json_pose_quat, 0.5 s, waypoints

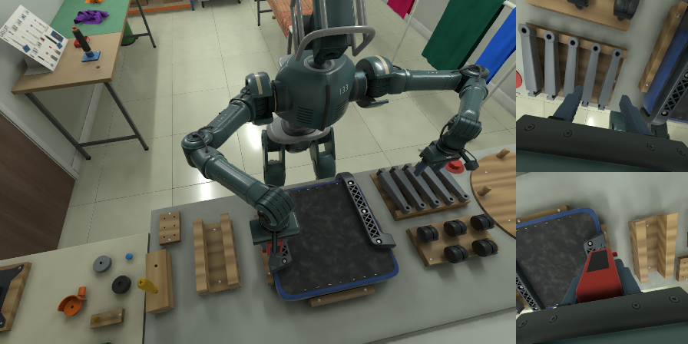R 537 -269 300, 0 0 -100, 1 -100 0, 42. L 365 326 222, 0 0 -100, 1 -100 0, 60. Base. Camera 767 -335 968, -57 8 -82, 19 98 -3
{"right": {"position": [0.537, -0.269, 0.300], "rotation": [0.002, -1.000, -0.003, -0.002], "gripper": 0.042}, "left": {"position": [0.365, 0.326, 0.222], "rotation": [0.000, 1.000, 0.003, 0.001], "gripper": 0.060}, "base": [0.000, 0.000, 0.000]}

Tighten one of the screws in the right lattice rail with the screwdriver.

{"right": {"position": [0.537, -0.269, 0.301], "gripper": 0.032}, "base": [0.000, 0.029, 0.001]}
